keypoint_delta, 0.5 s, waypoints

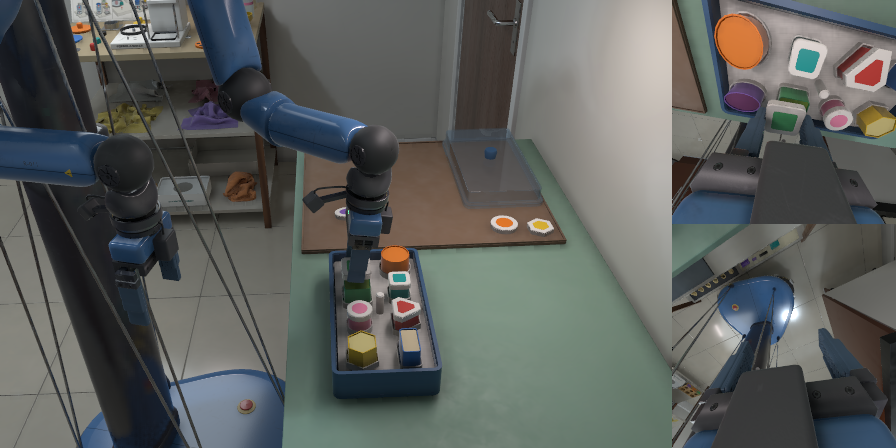R -289 627 750, 0 100 0, -23 0 -97, 94. L 13 685 885, -14 99 1, 4 1 -100, 49. Base. Camera 793, -2 56 83, 100 3 0

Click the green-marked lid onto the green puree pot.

R500500501 L501502490500499508501501489 B500500500
